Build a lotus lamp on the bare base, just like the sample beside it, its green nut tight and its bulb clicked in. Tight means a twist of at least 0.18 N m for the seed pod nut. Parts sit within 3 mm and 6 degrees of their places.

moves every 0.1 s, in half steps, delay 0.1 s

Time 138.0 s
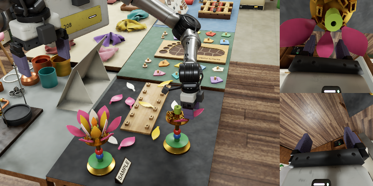C534 R441586408500600500569500573094e366570420 L542694499508600496545499589060e547638581

L500428500
L502424500
L502434498
L502456498
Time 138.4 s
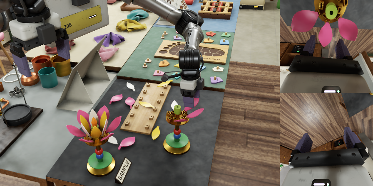C534 R441586408500600500569500573094e366570420 L543678499509600496545500589060e550633582

L500478500502500500500
hold
hold
hold
R500500498 L500500498 B499499504
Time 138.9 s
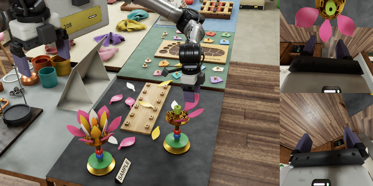C534 R441586408500600500569500573094e366570420 L543676499509600497545499589060e550632581

B496497515
B491496530
B486495545
B483493557
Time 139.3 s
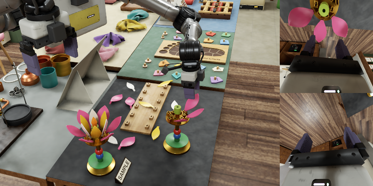C534 R450586411500600500562500578094e374570417 L544676510509600498537499593060e544632593

B480492565
B478493569
B478494569
B480496565
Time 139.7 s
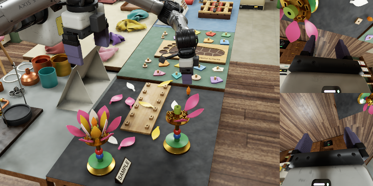C534 R470586424500600500545500589094e395570414 L542676540509600500517499598060e526632621

B482498556
B486499544
B491499529
B496500514
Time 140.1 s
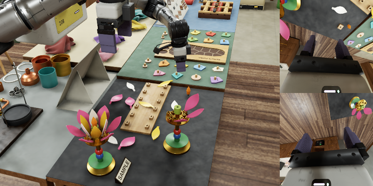C534 R482586436500600500532500595094e409570415 L537676561509600501504499600060e511632639

hold
hold
hold
hold
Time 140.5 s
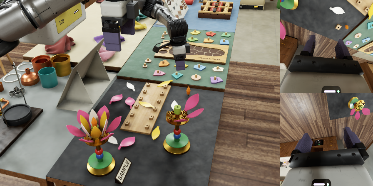C534 R483586436500600500532500595094e410570416 L538676561509600501503499600060e510632639

hold
hold
hold
L482498507500504500506
L461498517498512502500
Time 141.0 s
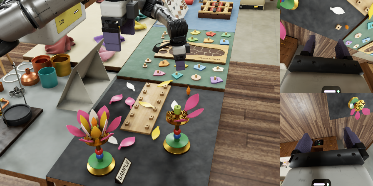C534 R483586436500600500532500595094e410570416 L537675562509600501503499600060e510632640

L441514528498530506500
L425534535496550508500
L412550541492564510500
L406558545490570510500
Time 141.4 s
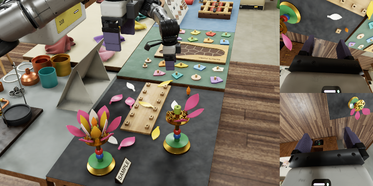C534 R483586436500600500532500595094e410570416 L523680568505600496531502595066e504634652

L406562545488574508500
L406564543486574505500e464500563
L408566543484574503500
L410566545482574503500
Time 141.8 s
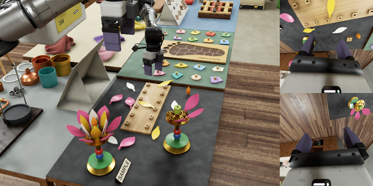C534 R483586436500600500532500595094e410570416 L503694577495599486576513564066e496635665

L410566543480572501500
L410568543478572499500
L412568541476572495500
L412570543474572495500
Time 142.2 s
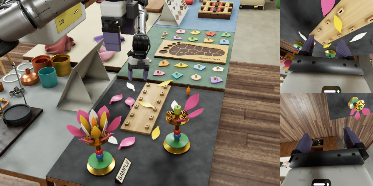C534 R483586436500600500532500595094e410570416 L483709586485596476598518512066e487636675

L414572541472570493500
L417572539472568491500
L423570537472562491500
L435568532476554491500e492512496
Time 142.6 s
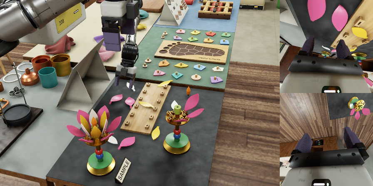C534 R483586436500600500532500595094e410570416 L464724595475591467590509458066e481638678

L455558522484536493500
L474544513492518496500
L488524508
L496508504
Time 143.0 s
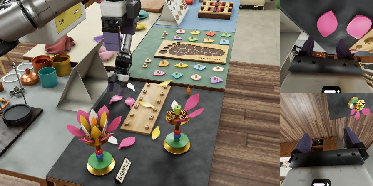C534 R483586436500600500532500595094e410570416 L455736599471589464578500438066e480641676

L502500500500500500500
hold
hold
L500516498
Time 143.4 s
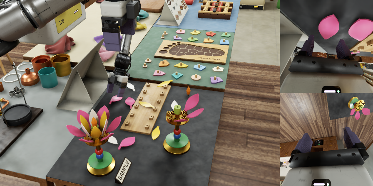C534 R483586436500600500532500595094e410570416 L455736600471589464578500438066e480641676

L500532498500498502500
L500534498
L502526500
L500514502
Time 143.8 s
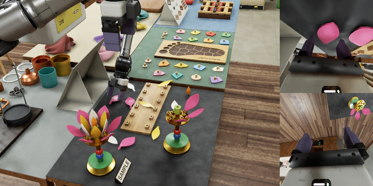C534 R483586436500600500532500595094e410570416 L455742599471588464579501438066e480644673

hold
hold
L500500500
L500500500500500500480
hold
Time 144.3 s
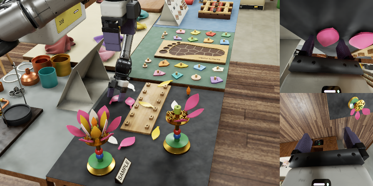C534 R483586436500600500532500595094e410570416 L455743599471589464579501438066e480645673

hold
hold
hold
hold
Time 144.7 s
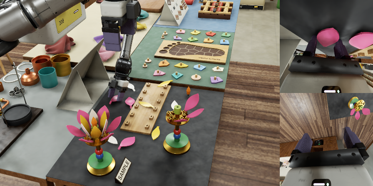C534 R483586436500600500532500595094e410570416 L455743599471589464579501438052e480644673

hold
L500500500500500500494
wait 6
L504476496
L508448486502496500500
L525436465512484506500
L540434439520472513500
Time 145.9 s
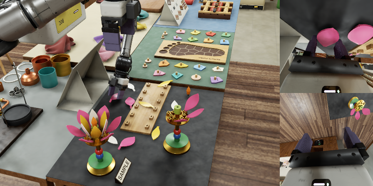C534 R483586436500600500532500595094e410570416 L457736597471589465580502441052e482642674

L553434420527462515500
L559434414531454517500
L561438412533450517500
L563440410535450515500e551512418
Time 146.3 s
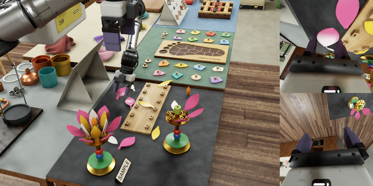C534 R483586436500600500532500595094e410570416 L468722581470592475593522471052e490644663

L563442408536450511500e551508408
L563442408536448509500e545504404
L561444408536448507500e542502397
L563446406534448505500e540496393
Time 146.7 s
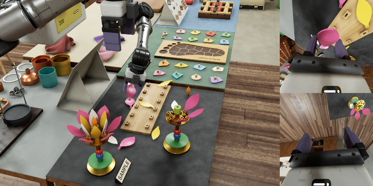C534 R483586436500600500532500595094e410570416 L482709561469594488593533515052e500645643

L563446406534448503500
L565448406536448503500
L565450406536448501500
L565452406534450497500
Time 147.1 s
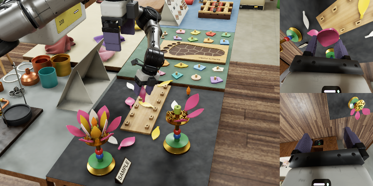C534 R483586436500600500532500595094e410570416 L497697540467595501577526558052e507642617

L563454406534450495500
L561460408532452493500
L553472420524464493500
L544488438516476495500
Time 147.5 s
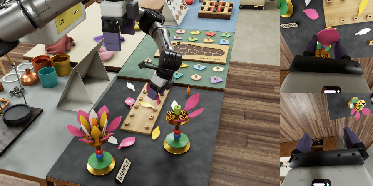C534 R483586436500600500532500595094e410570416 L510688520467594513551506586052e508634591

L529512463508488496500
L515530483502496498500
L504526496
hold
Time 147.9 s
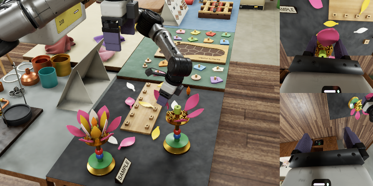C534 R483586436500600500532500595094e410570416 L516690513467593516544500590052e505632582

hold
hold
L500502500
hold
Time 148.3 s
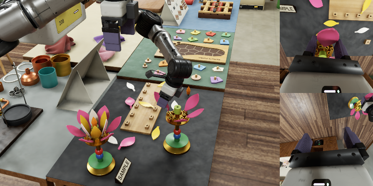C534 R483586436500600500532500595094e410570416 L516691513468593516544500590052e505633582

hold
L500502498500502498500
L498506498
L498510498
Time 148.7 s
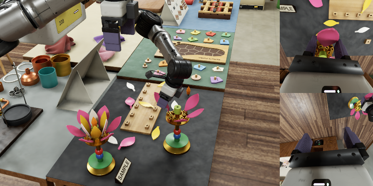C534 R483586436500600500532500595094e410570416 L516692513469594516545500589052e504633582

L500512500
L500512502
L500512500
L500514500
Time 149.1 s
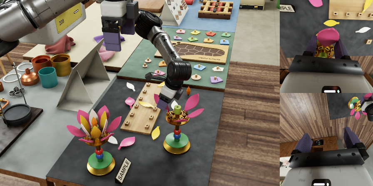C534 R483586436500600500532500595094e410570416 L516694513469594516545500589052e503634581

L500512500500500498500
L500510500
L500508500
hold
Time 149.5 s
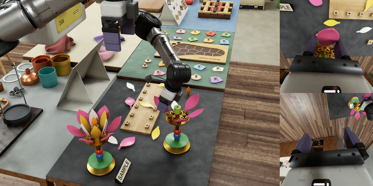C534 R483586436500600500532500595094e410570416 L516696513470594516545499589052e503634581

hold
L500502500500500500514
hold
hold
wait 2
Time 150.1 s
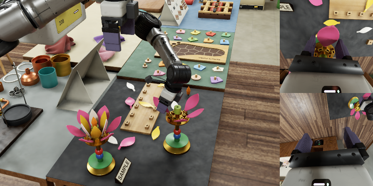C534 R483586436500600500532500595094e410570416 L516697513470594516545499589066e503635580

hold
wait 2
L506476500e512484504
L508450504500496502500e521478517
L497436526496480504500e532492563
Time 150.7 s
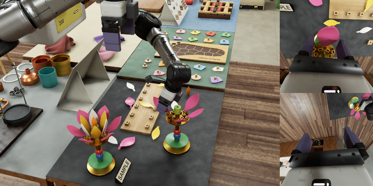C534 R483586436500600500532500595094e410570416 L516693513469594516545499589066e505632582

L474436553492464506500e536510607
L449436570490450510500
L429438570487440516500
L412454551489440518500
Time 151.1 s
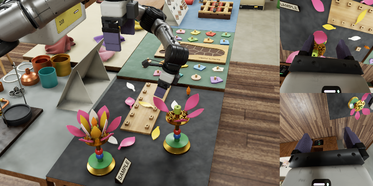C534 R483586436500600500532500595094e410570416 L509679524463593499516507598066e510637608

L405476527491444520500
L402512495491446524500
L407546469493446528500
L420576453493444534500
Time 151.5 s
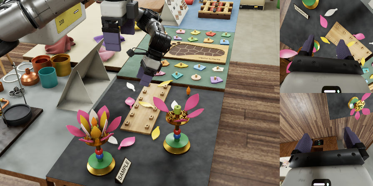C534 R483586436500600500532500595094e410570416 L489677527455586475473513595066e501649620

L436594448493444536500
L454608452495446536500
L466614457495452534500e422560493
L475622467495470524500
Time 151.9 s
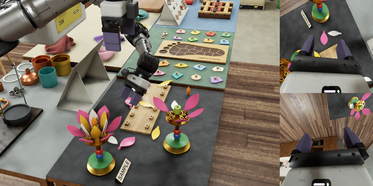C534 R483586436500600500532500595094e410570416 L476698517449571452435504576066e483665619

L483624475498488510500
L491618482500496502500
L494610488
L496588496
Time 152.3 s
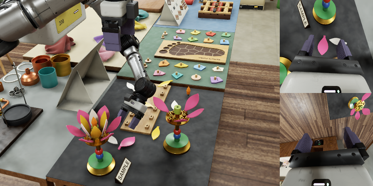C534 R483586436500600500532500595094e410570416 L473724511448566446428499569066e474671610

L498562500
L500532500
hold
L502500500
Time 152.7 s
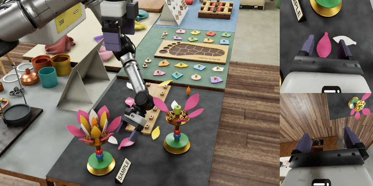C534 R483586436500600500532500595094e410570416 L472735511448566446428500569066e471672606

hold
L500502500
L502516500500502500500
L502528500
L500530500500502500500
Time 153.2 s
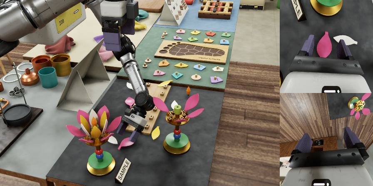C534 R483586436500600500532500595094e410570416 L473737511448566446428500570066e470672604

L498526502
L500516500
hold
hold
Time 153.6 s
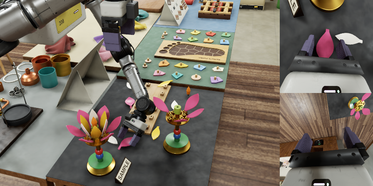C534 R483586436500600500532500595094e410570416 L473742511447566447429500570066e469672602

hold
hold
hold
L500500500500500500480
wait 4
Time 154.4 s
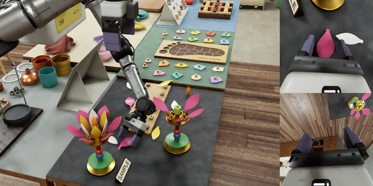C534 R483586436500600500532500595094e410570416 L473742511447566447429500570063e469672602

hold
hold
hold
L500500500500500500494
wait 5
L502476504
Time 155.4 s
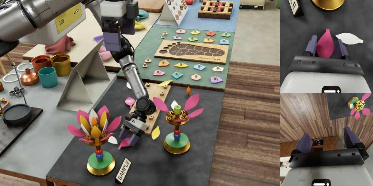C534 R483586436500600500532500595094e410570416 L473742511447566447429500570052e469672602

L506448512504498500500e524494545
L521430535516492497500
L534422553526484495500
L546418566534478493500
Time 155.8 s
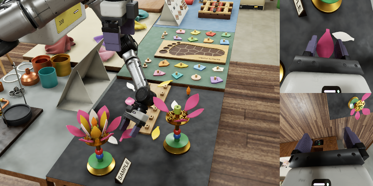C534 R483586436500600500532500595094e410570416 L477728518453573451424494565052e477669615

L554416568538474491500
L564414560538472489500
L572412551538470489500
L581412539538468487500
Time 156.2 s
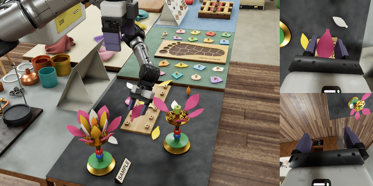C534 R483586436500600500532500595094e410570416 L490709531468588466412485544052e487661627

L589416525537468485500
L594420505535468483500e559448466
L597424485533466481500e558446444
L597436465531466479500e549448424
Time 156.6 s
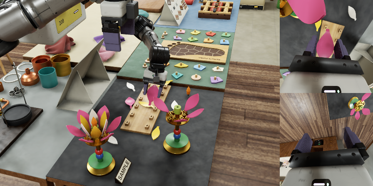C534 R483586436500600500532500595094e410570416 L510692534486598484402488517052e500651621

L594450451527468479500e537450409
L576472445521474483500
L558494448514482487500
L533518467508490492500
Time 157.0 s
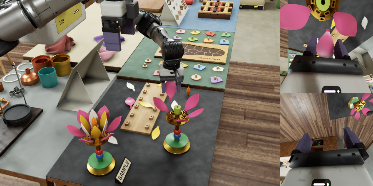C534 R483586436500600500532500595094e410570416 L527685523500600499400500497052e505642603

L515532483
L502526494
L500510498
hold
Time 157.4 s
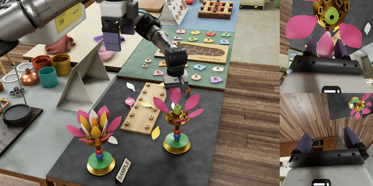C534 R483586436500600500532500595094e410570416 L529689521501600500400501495052e504643599

hold
hold
L500502500502500498500
L500504500504500498500
L500508500
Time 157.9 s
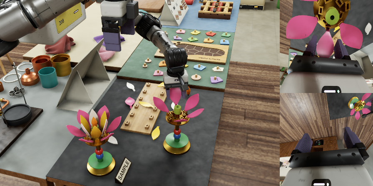C534 R483586436500600500532500595094e410570416 L529690521502600501400502495052e504642598

L500510500
L500512500
L500512500
L500512500
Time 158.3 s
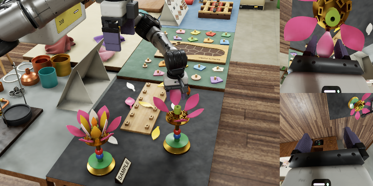C534 R483586436500600500532500595094e410570416 L529692521502600501400502495052e503643598

L500510500
L500510500
L500510500
L500508500
